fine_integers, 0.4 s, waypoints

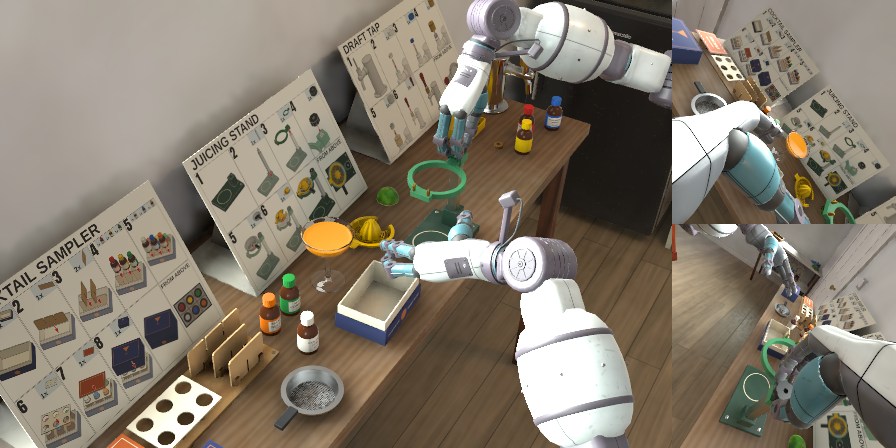R 658 -300 215, 1 0 -100, 34 94 0, 26, tips 22 34 153, 34 79 155, 9 82 155. L 643 23 239, 42 -84 -35, -79 -52 31, 119, tips 21 13 152, 30 -130 154, 6 -130 154. Base. Camera 423 1129 1163, 26 -74 -63, -95 -33 0
65774,-29989,21539,5350,30896,-34,2641,2208,3356,15347,3391,7897,15470,904,8175,15489,64299,2348,23930,19466,-7950,10912,11900,2139,1350,15194,2992,-12958,15361,578,-13008,15449,0,0,0

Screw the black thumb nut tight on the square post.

65750,-29974,21423,10421,29679,-20,875,2195,4693,15015,3273,7484,15351,912,7559,15264,64253,2371,23978,19451,-7962,10917,11900,2133,1348,15195,2992,-12955,15362,578,-13005,15449,-6,-2,-1
